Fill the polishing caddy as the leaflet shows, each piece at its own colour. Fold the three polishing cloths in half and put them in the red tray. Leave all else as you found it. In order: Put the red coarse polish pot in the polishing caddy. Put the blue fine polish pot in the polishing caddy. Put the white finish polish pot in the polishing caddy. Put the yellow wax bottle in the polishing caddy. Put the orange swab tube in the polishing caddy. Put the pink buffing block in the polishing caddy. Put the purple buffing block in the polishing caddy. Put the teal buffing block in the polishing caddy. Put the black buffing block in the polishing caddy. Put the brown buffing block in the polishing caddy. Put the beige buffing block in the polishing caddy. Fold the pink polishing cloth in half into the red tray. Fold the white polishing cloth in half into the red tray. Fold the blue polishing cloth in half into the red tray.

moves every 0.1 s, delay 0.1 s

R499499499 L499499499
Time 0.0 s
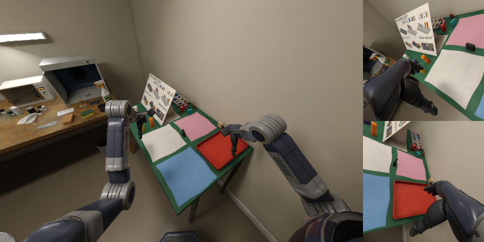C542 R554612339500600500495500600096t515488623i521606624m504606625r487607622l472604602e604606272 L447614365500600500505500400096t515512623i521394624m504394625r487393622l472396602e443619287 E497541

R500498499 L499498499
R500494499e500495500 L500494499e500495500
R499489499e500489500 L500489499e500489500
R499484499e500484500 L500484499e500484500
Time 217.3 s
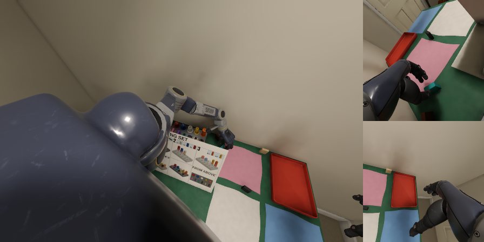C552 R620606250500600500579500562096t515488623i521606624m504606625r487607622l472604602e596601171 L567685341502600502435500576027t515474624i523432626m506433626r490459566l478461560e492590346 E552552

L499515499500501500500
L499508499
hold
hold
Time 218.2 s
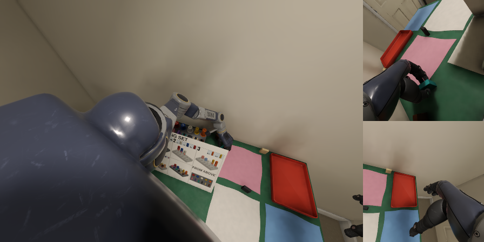C552 R620606250500600500579500562096t515488623i521606624m504606625r487607622l472604602e596601171 L567690341502600502436500577018t515470624i524437626m506437626r490459566l478461560e493594344 E552552

Lt500496500i500506500m500506500
Lt500495500i500506500m500505500
Lt500497499i500502499m500501499
Lt501491497i499503498m500502498r500500498l501500499
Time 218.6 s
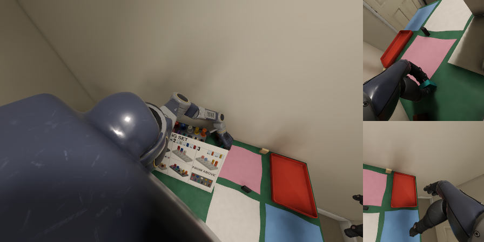C552 R620606250500600500579500562096t515488623i521606624m504606625r487607622l472604602e596601171 L567690341502600502436500577011t515468625i524442626m506442626r490459566l478461560e493594344 E552552

Lt501486495i499506497m500505497r500500497l501500497
Lt502485495m500506497
Li499508498m499507497r500500497
Lr500500497l501500498
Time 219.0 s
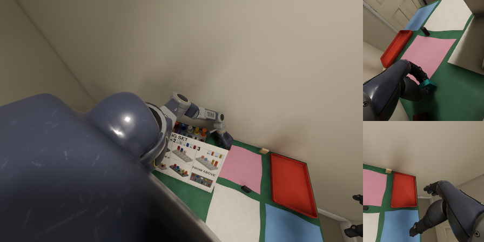C552 R620606250500600500579500562096t515488623i521606624m504606625r487607622l472604602e596601171 L567690341502600502436500577010t515466624i524441626m507441625r490460563l479461557e493594344 E552552

Ll501499498
Li498508497r500500497l500499498
Lm500507497l500500498
Lr500500497l500500498
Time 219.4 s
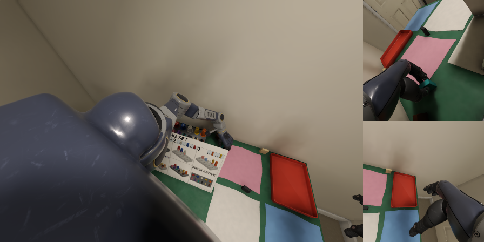C552 R620606250500600500579500562096t515488623i521606624m504606625r487607622l472604602e596601171 L567690341502600502436500577009t515466624i524442626m506441625r490460560l479460555e493594344 E552552

hold
Lr500499498l500499498
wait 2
L499498499r499499499l500499499
L499497499
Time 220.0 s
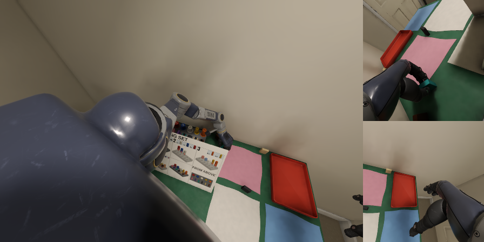C552 R620606250500600500579500562096t515488623i521606624m504606625r487607622l472604602e596601171 L567690341502600502436500577009t515466624i524442626m506442625r490459557l479459552e493593344 E552552

L499496500
L499495500r500499499
L499493499
L499492499
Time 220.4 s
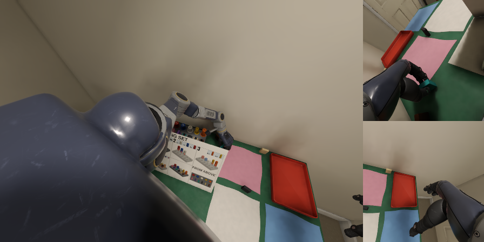C552 R620606250500600500579500562096t515488623i521606624m504606625r487607622l472604602e596601171 L567688341502600502436500577009t515466624i524442626m506442625r490458556l478458551e492592345 E552552

L499490499
L499488499
L498486500
L498484500e498488506
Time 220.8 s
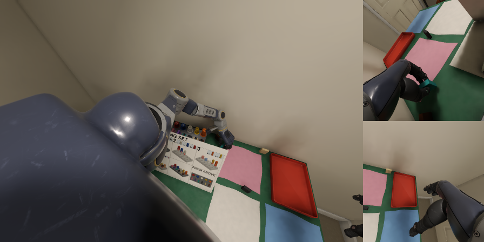C552 R620606250500600500579500562096t515488623i521606624m504606625r487607622l472604602e596601171 L567683341502600502436500577009t515466624i524442626m506442625r490458556l478458551e490589347 E552552

L497482501e497486507
L496483501
L495487501
L494490501500498500500
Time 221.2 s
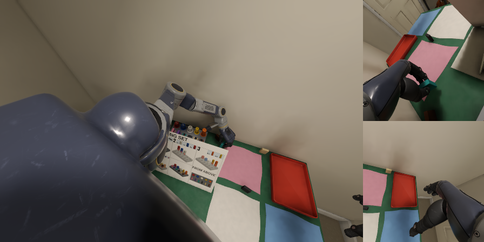C552 R620606250500600500579500562096t515488623i521606624m504606625r487607622l472604602e596601171 L566677342502600502436500577009t515466624i524442626m506442625r490458556l478458551e488585349 E552552

L491493502500495500500
L489494504500492500500
L486494505500491500500
L482495506499491500500e481491504
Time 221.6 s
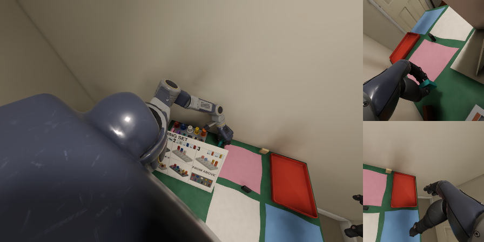C552 R620606250500600500579500562096t515488623i521606624m504606625r487607622l472604602e596601171 L562674343502600502429500571009t515466624i524442626m506442625r490458556l478458551e483582351 E552552

L477496508499490500500e476492503
L474496509500489500500e473493502
L472496510500489500500
L469496511500489500500
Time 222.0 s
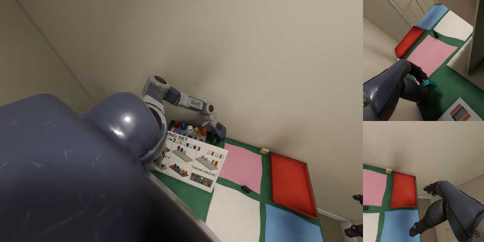C552 R620606250500600500579500562096t515488623i521606624m504606625r487607622l472604602e596601171 L551672348501600502418500557009t515466624i524442626m506442625r490458556l478458551e468577352 E552552

L468497512500488500500
L468498512500488500500e471491496
L469498511500489500500e473492495
L470499511500491500500
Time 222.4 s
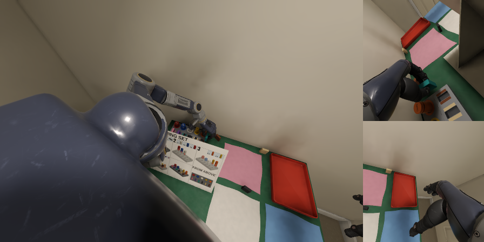C552 R620606250500600500579500562096t515488623i521606624m504606625r487607622l472604602e596601171 L537671353501600502409501541009t515466624i524442626m506442625r490458556l478458551e454574350 E552552

L472500510
L473500508500499501500
L474499508
L475499508500500500500
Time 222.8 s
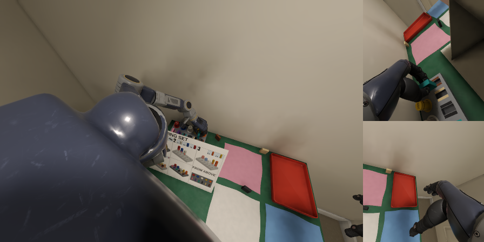C552 R620606250500600500579500562096t515488623i521606624m504606625r487607622l472604602e596601171 L527671357501600502407500537009t515466624i524442626m506442625r490458556l478458551e446574347 E552552

L477500508
L478500507
L479499506e486505490
L480499506e488504491
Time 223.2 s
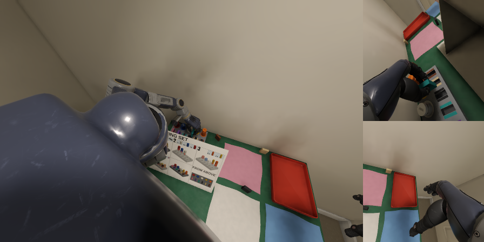C552 R620606250500600500579500562096t515488623i521606624m504606625r487607622l472604602e596601171 L516672361501600502407500537009t515466624i524442626m506442625r490458556l478458551e437576342 E552552

L482500505
L483499505
L484499504
L485499504
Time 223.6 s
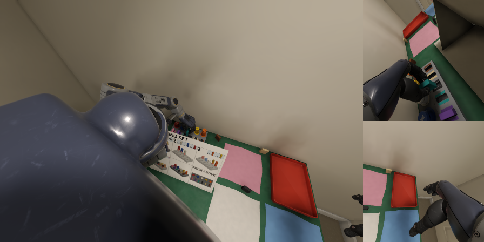C552 R620606250500600500579500562096t515488623i521606624m504606625r487607622l472604602e596601171 L508672364501600502407500537009t515466624i524442626m506442625r490458556l478458551e433577339 E552552

L486500503
L487500503
L492499502
hold
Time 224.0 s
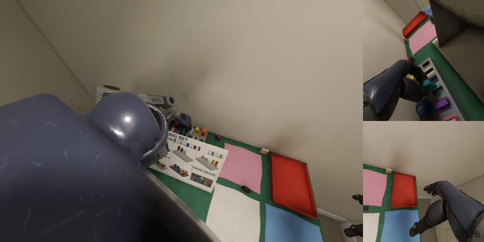C552 R620606250500600500579500562096t515488623i521606624m504606625r487607622l472604602e596601171 L503672365501600502407500537009t515466624i524442626m506442625r490458556l478458551e431578337 E552552

L500499499
hold
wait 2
L499503499
L499507499e504504502
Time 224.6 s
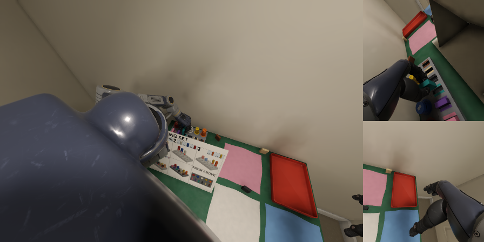C552 R620606250500600500579500562096t515488623i521606624m504606625r487607622l472604602e596601171 L503672365501600502407500537009t515466624i524442626m506442625r490458556l478458551e431578337 E552552

L500511499e505506502
L500513499e505511500
L500514499e505510500
L499513499500500499500
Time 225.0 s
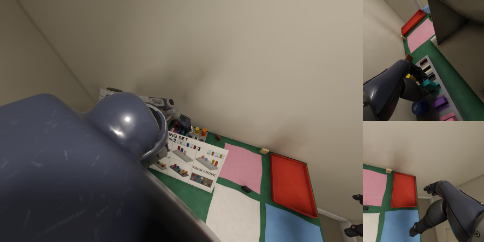C552 R620606250500600500579500562096t515488623i521606624m504606625r487607622l472604602e596601171 L503678365501600502407500537009t515466624i524442626m506442625r490458556l478458551e433581337 E552552

L499511498
L499508499
L500504499500501500500
hold
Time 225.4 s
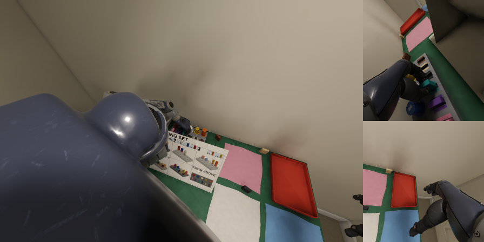C552 R620606250500600500579500562096t515488623i521606624m504606625r487607622l472604602e596601171 L503682365502600501407501537009t515466624i524442626m506442625r490458556l478458551e434584337 E552552

L500499499500500500500
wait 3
L499500499
L500502499
L500503498
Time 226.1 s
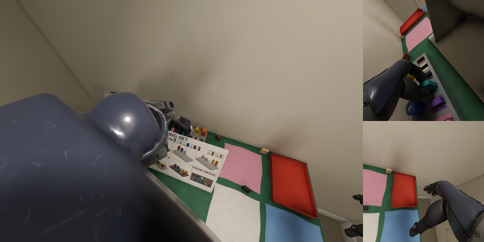C552 R620606250500600500579500562096t515488623i521606624m504606625r487607622l472604602e596601171 L503682365502600501407501538009t515466624i524442626m506442625r490458556l478458551e434585337 E552552

L500503498
L499503499
L500503499
L500503499
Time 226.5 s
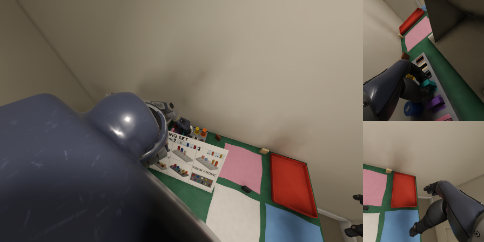C552 R620606250500600500579500562096t515488623i521606624m504606625r487607622l472604602e596601171 L503684365502600501407501538009t515466624i524442626m506442625r490458556l478458551e434586336 E552552

L499503499t501486496r500499500
L499503499
L500503499
L500503499
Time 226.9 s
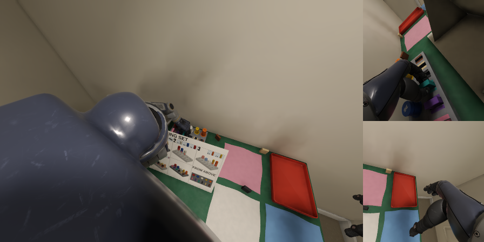C552 R620606250500600500579500562096t515488623i521606624m504606625r487607622l472604602e596601171 L503685365502600501407501538010t515466624i524442626m506442625r490457556l478458551e435587336 E552552

L500503499
L499503499
L499502499
L499502499
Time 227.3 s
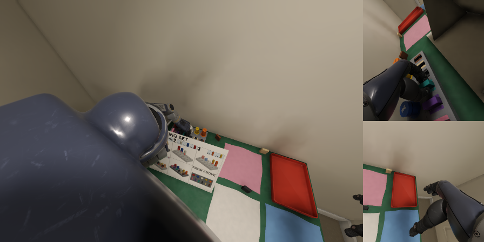C552 R620606250500600500579500562096t515488623i521606624m504606625r487607622l472604602e596601171 L503687365502600501407501538009t515466624i524442626m506442625r490457556l478458551e436589336 E552552

L500503499
L500503499
hold
hold
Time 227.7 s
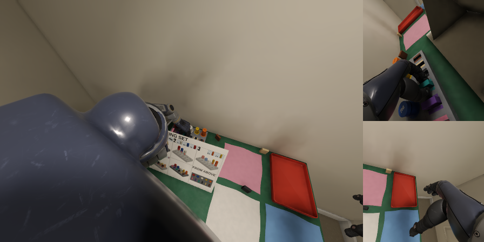C552 R620606250500600500579500562096t515488623i521606624m504606625r487607622l472604602e596601171 L503688365502600501407501538009t515466624i524442625m506442625r490457556l478458551e436590336 E552552

hold
L500500499
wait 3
Lt501492497i499504498m500504498
Lt500499500i500501500m500501500
Lt500501500i500499500m500499500
Lt500502500i500497500m500497500
Lt500503500i500496500m500496500
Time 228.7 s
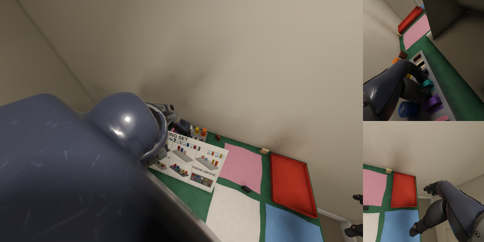C552 R620606250500600500579500562096t515488623i521606624m504606625r487607622l472604602e596601171 L503688365502600501407501538012t515468625i524441626m506441625r490457556l478458551e436590336 E552552

L499499500t500503500i500496500m500496500
Li500497500r500501502l500501501
Lt500501500r500502503l500501504
Lr500503504l500501503
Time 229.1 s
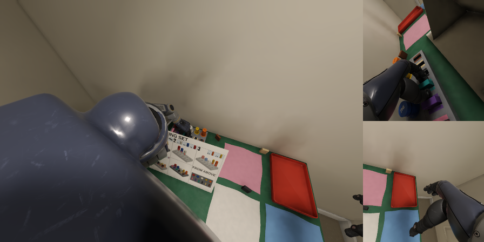C552 R620606250500600500579500562096t515488623i521606624m504606625r487607622l472604602e596601171 L503688365502600501407501538020t514471625i524437625m506436625r490458558l478459552e436590336 E552552

Lr500501506l501501505
Lt501500500r500500504l500500503
Lr500500503l500500503
Lr500500502l500500502
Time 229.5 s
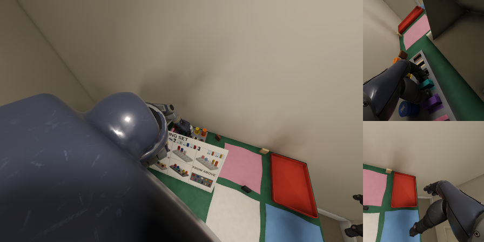C552 R620606250500600500579500562096t515488623i521606624m504606625r487607622l472604602e596601171 L503688365502600501407501538020t515471625i524436625m506436625r490459563l478460557e436590336 E552552

Lr500500502
Lr500500502
Ll500501501
hold
L500500498
Ll501500501
hold
L500499499
hold
L500498499
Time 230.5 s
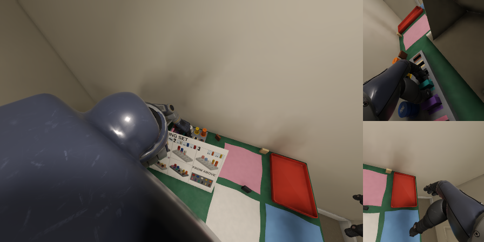C552 R620606250500600500579500562096t515488623i521606624m504606625r487607622l472604602e596601171 L503688365502600501407501538020t515471625i524436625m506436625r490459566l479461560e436590336 E552552

L499492499
L499485499
L500481500
L500481500i500499500m500499500
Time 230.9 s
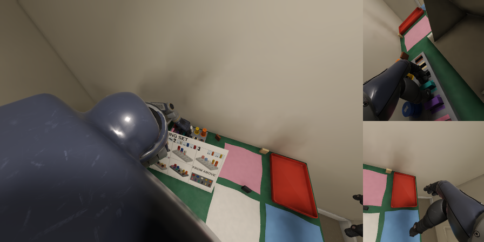C552 R620606250500600500579500562096t515488623i521606624m504606625r487607622l472604602e596601171 L503683365502600501407501538020t515471625i524436625m506436625r490459566l479461560e434586336 E552552

L502484499e498487505
L505487498t500501500i500499500m500499500e501489506
L509488498499499501500i500499500m500499500
L514489497i500499500m500498500
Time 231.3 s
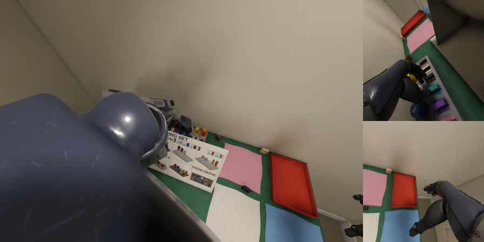C552 R620606250500600500579500562096t515488623i521606624m504606625r487607622l472604602e596601171 L505677365501600501407501537021t515471625i524435625m506435625r490459566l479461560e433582337 E552552

L519490496500499500500t500501500i500499500
L523490494500499500500t500502500i500498500
L527490493m500499500
L529490492500499500500t500501500
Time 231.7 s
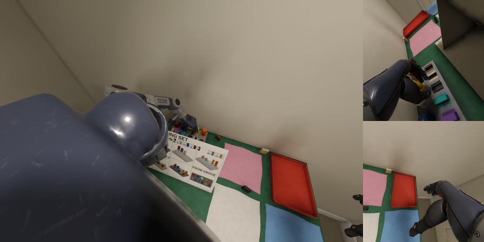C552 R620606250500600500579500562096t515488623i521606624m504606625r487607622l472604602e596601171 L515673363500600500407500536025t515473625i524433625m506434625r490459566l479461560e438579341 E552552

L520493494500499500500e509502505
L508497496e499515494
Le494525487
Le494528484
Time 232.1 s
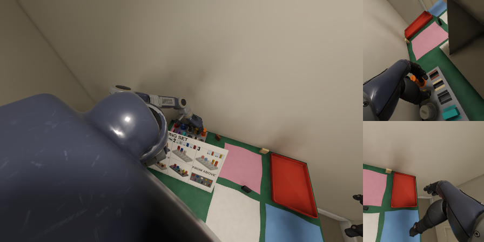C552 R620606250500600500579500562096t515488623i521606624m504606625r487607622l472604602e596601171 L521671361500600500406500535026t515473625i524433625m506433625r490459566l479461560e438584340 E552552

Le497529483
Le500529483
Le502529482
Le505529482
